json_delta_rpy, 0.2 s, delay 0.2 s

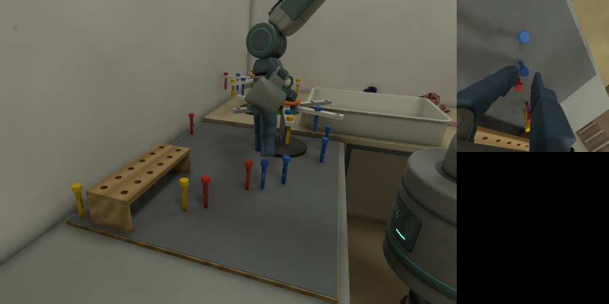R 501 0 125, -9 23 -97, -36 90 25, 28. Base. Camera 485 648 409, 15 -90 -41, -98 -18 3

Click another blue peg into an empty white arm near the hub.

{"arm": {"position": {"x": 0.1, "y": -1.1, "z": -7.8}}}
